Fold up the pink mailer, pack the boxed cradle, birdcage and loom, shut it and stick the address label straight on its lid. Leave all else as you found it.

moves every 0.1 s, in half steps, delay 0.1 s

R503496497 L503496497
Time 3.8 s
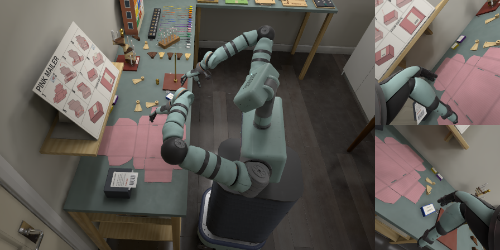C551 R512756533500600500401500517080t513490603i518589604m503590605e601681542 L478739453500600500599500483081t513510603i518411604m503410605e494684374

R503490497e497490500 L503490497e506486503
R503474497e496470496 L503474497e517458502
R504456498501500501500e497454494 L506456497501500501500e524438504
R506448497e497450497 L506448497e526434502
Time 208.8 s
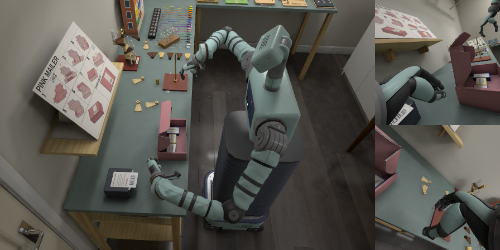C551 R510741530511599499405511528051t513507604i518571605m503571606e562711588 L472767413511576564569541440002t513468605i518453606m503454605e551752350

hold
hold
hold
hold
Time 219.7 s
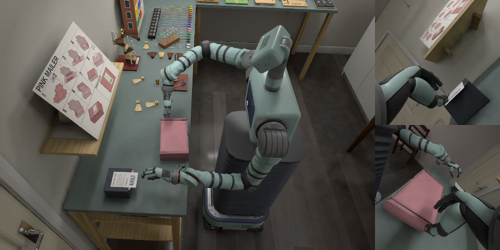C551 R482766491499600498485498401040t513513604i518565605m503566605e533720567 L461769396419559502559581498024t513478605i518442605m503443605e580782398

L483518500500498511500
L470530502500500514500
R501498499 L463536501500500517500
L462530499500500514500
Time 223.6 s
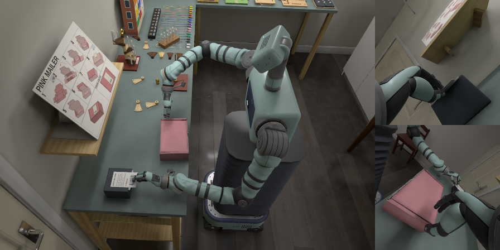C551 R482766491499600499485498401040t513513604i518565605m503566605e533720567 L448777397411546502546589499000t513465604i517455605m503454605e567774371

Le459446419
Le453440427
L501498501e448434439
Le444430449
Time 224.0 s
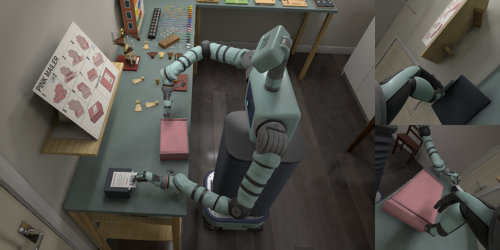C551 R482766491499600499485498401040t513513604i518565605m503566605e533720567 L448778397411546501546589499000t513465604i517455605m503454605e557761355

Le441428460
L506498500e461450477
L511496500e493484490
L524494501
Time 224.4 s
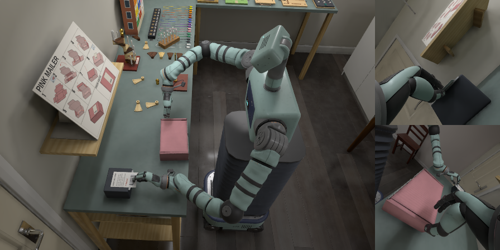C551 R481767491500600498485498401040t513513604i518565605m503566605e533720567 L448777397411546502546589499000t513465604i518455605m503454605e550751349

L540490499
R507494498500500500500 L555476500500500497500
L559462502500500494500
L559454502500500492500
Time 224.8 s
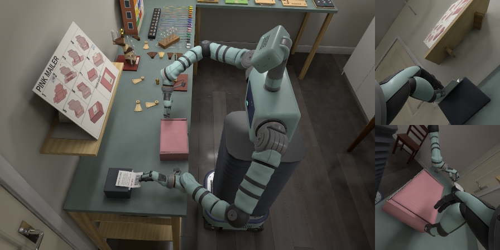C551 R482766490500600499485498401040t513513604i518565605m503566605e534720567 L457774396412548501548588499000t513464604i517456605m503455605e554750346

L559448502500500492500
L561446509500502492500
L564444517501500490500
L559450540500500492500
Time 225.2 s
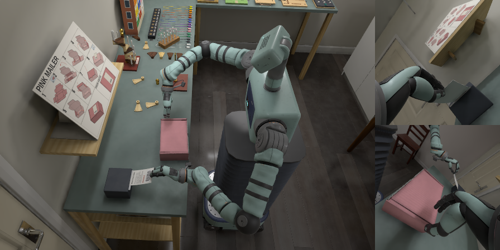C551 R482766491500600498485498401040t513513604i518565605m503566605e533720567 L470764397416555501555584499000t513465604i517457605m503456605e561743337

L547464570500500494500
L533476590500498497500
L525484599500498497500
L523486600500498497500
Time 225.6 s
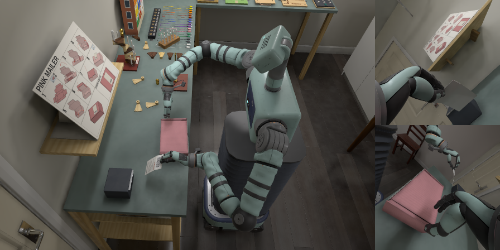C551 R482766491500600499485499401040t513513604i518565605m503566605e533720567 L480757416419559500559581500000t513465604i517457605m503456605e558753346

L525486601500498497500
L525488601500498497500
L525488601500500497500
L526488600500500497500
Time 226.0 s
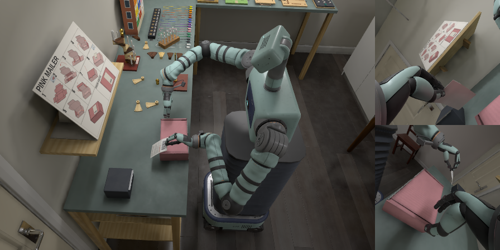C551 R482766491500600499485499401040t513513604i518565605m503566605e533720567 L485756435421561499561579501000t513465604i517457605m503456605e553764363

L525488599500498497500
L523488597500498497500
L523488594e485508599
L521490576501500499500e483498575
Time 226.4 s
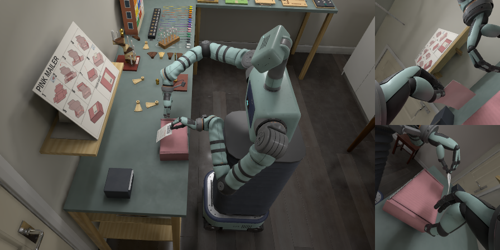C551 R482766491500600498485498401040t513513604i518565605m503566605e533720567 L490754458422563497563578501000t513465604i517457605m503456605e552773388

L514492549501500499500
L508494524
L504496507i500507498
hold
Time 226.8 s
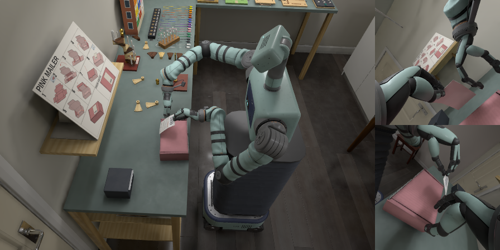C551 R482766491500600498485498401040t513513604i518565605m503566605e533720567 L492753468423563497563577502000t513465604i517457605m503456605e551773401

hold
hold
hold
L503498497
hold
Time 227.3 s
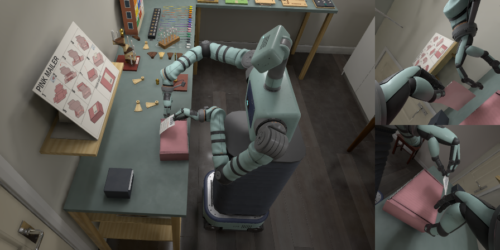C551 R482766491500600498485498401040t513513604i518565605m503566605e533720567 L492753468423563497563577502000t513465604i518457605m503456605e551773401

hold
L506504497501496499500
L510510498503492500500
L514516500503492503500
L517520500502494504500
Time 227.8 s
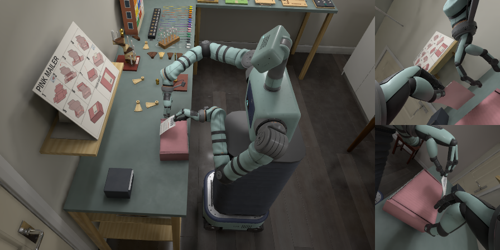C551 R482766491500600498485498401040t513513604i518565605m503566605e533720567 L493755468423563495563577505000t513465604i518457605m503456605e554774403

L523524500502496507500
L530530498502498510500
L532534498500500511500
L531538499499500513500
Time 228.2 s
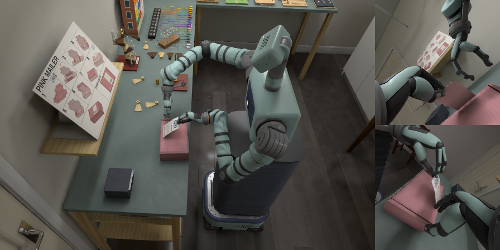C551 R482766491500600498485498401040t513513604i518565605m503566605e533720567 L498760468420559494559580507000t513465604i518457605m503456605e557776401

L525540499499500513500
R501498496 L523540500500500511500e507502487
R500502480 L518538498499500510500
R499508460 L513534498500500508500
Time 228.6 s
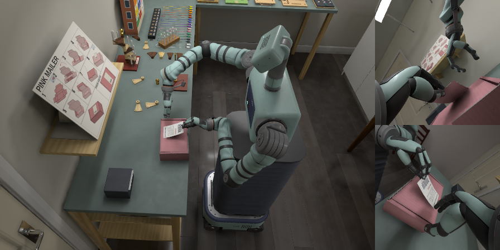C551 R482766491500600498485498401040t513513604i518565605m503566605e533720567 L503769468414551494551586507000t513465604i518457605m503456605e561777398

R499514438 L510526498502500507500
R498520421501498501500 L508516497500500506500
R497522417500498503500 L506506497
R498524424
